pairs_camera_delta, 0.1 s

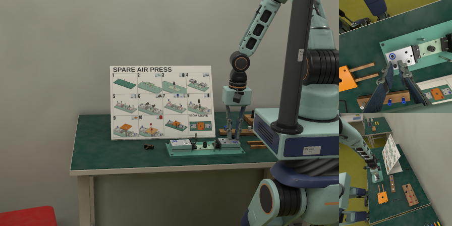R 243 79 1600, -3 94 33, -99 1 -13, 16. Base. Camera 649, 3 -94 -33

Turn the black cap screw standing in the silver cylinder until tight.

position x=+0 y=+1 z=+0 rotation rx=+0.8 ry=-26.9 rz=-9.3 | base forward=+0 left=+0 turn_left=+0.0
